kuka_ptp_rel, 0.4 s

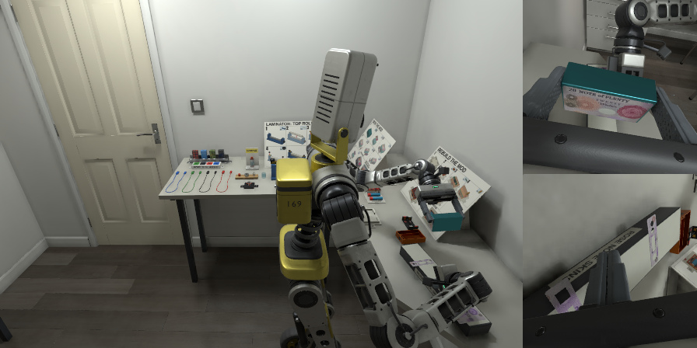R joints 21 44 -33 101 89 -75 18, 387 -136 64, -6 71 -70, -13 69 71, 0. L joints 41 23 -36 106 -94 69 -41, 431 -37 258, 4 -91 -42, -100 0 -8, 90. Torso joints 470. Base. Camera -112 -899 868, -6 89 -45, 100 4 -4

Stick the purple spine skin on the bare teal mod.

R: PTP_REL {A1 1.03, A2 0.06, A3 0.18, A4 0.48, A5 0.35, A6 -0.81, A7 1.09}
L: GRIP(49.7)
